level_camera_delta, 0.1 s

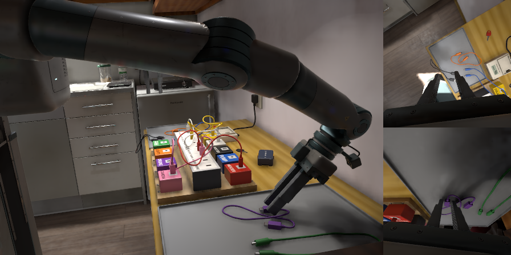R 169 377 637, -63 78 2, -6 -2 -100, 25. L -179 187 1343, -1 100 0, 98 1 -18, 46. Base. Camera 400, -2 26 96, 100 6 0

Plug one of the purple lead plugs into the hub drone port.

R500500500500500500475 L500500500 B500500500
